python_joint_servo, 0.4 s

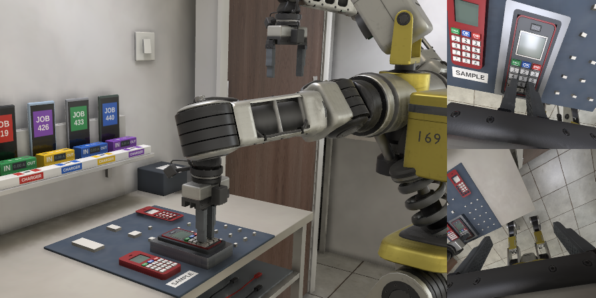R joints 134 17 -102 83 -49 98 -116, 401 -44 392, 0 0 -100, 0 -100 0, 110. L joints 53 87 -72 132 76 -77 59, 290 332 60, 0 0 -100, 22 -97 0, 17. Torso joints 348. Base. Camera -486 1020 466, 71 -67 -20, -68 -73 2
right.servo_j([2.339, 0.300, -1.787, 1.444, -0.853, 1.702, -2.031])
right.gripper.move(0.110)
left.servo_j([0.928, 1.523, -1.253, 2.296, 1.330, -1.347, 1.022])
left.gripper.move(0.017)
torso.move(0.348)
base.move(0.000, 0.000, 0.000)

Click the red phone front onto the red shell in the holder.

right.servo_j([2.339, 0.300, -1.787, 1.443, -0.853, 1.702, -2.032])
left.servo_j([0.984, 1.425, -1.196, 2.226, 1.379, -1.454, 1.022])
left.gripper.move(0.057)
